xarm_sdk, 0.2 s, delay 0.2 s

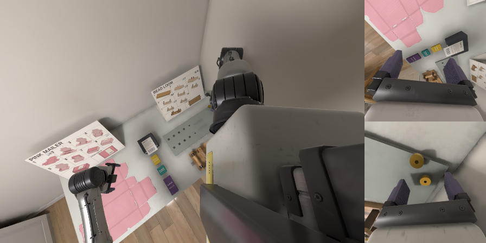R -84 -576 44, 0 0 -100, -36 -93 0, 80. L 497 4 328, 0 0 -100, 0 -100 0, 94. Base. Head -86 69. Camera 164 -56 977, 3 -36 -93, -100 -7 0
right.set_servo_cartesian([-84.2, -576.5, 44.0, -179.9, -0.1, -21.0])
right.set_gripper_position(721)
left.set_servo_cartesian([497.4, 4.3, 328.3, -180.0, 0.0, 0.0])
left.set_gripper_position(850)
base.move(0.0, 0.0, 0.0)
head.move(-86.0, 68.8)

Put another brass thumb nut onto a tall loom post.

right.set_servo_cartesian([-84.5, -576.2, 48.9, -179.8, 0.0, -21.0])
